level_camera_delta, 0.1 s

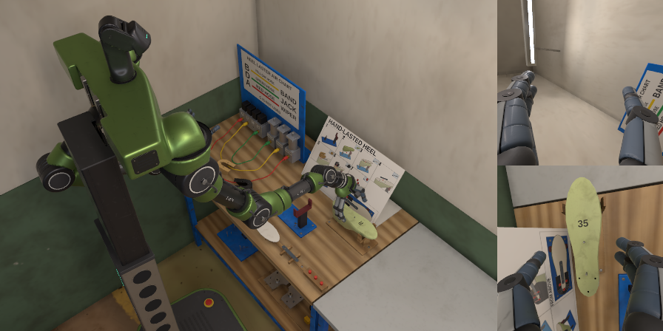R 307 1556 1248, 30 94 -17, -79 14 -60, 105, tips 0 -61 146, 12 60 147, -12 60 147. L -240 1217 1405, 67 -63 40, 54 78 32, 126, tips 0 75 146, 12 -74 147, -12 -74 147. Base. Camera 2506, -4 72 69, 100 6 0

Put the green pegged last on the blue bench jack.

R498533499501500509480t500511500i500489500m500489500 L500500500500500500500 B500500500
